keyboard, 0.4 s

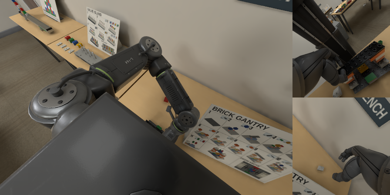R 524 296 111, 0 100 0, 46 0 89, 44, tips 13 11 104, 20 67 105, 6 67 105, -8 34 55, -18 33 50. L 83 538 62, -3 100 7, 66 -3 75, 4, tips 14 -26 91, 15 -47 92, 5 -37 62, -8 -34 55, -18 -33 50. Base. Camera 1422, 0 88 48, 100 0 0

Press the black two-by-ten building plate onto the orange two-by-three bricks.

L> d8 f4 s8 k3 l2 x4 thumb 0 -5 0 index 0 3 -1
